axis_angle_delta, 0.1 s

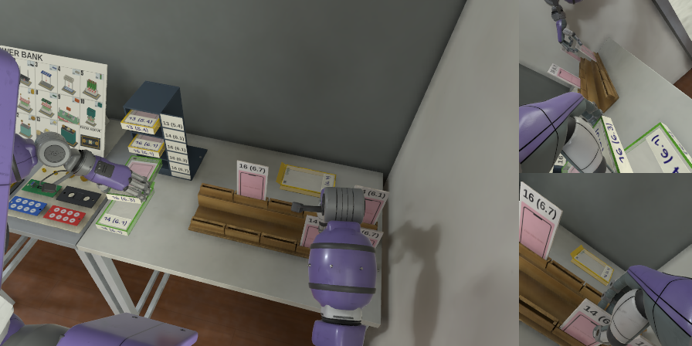R 537 -386 152, 0 0 -100, 100 -1 0, 23, tips 15 28 124, 23 66 125, 6 66 125, -10 40 66. L 529 137 97, 31 0 -95, -9 100 -3, 89, tips 15 8 124, 21 -96 125, 4 -97 126, -13 -96 122. Base. Camera -6 -326 857, 68 13 -72, 23 -97 5

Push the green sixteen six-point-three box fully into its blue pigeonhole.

right position: 0.0 0.0 0.0; gripper: 2.4; thumb: 0.0 0.0 0.0; index: 0.0 0.0 0.0; middle: 0.0 -0.1 0.0; ring: 0.0 0.0 0.0
left position: 0.9 -0.2 0.0; rotation: 0.22 -0.97 0.00 2.1; gripper: 7.4; thumb: 0.0 -4.4 0.1; index: -0.1 3.0 -0.1; middle: 0.0 1.5 -0.1; ring: 0.0 0.6 0.1
base: 0.0 0.0 0.0
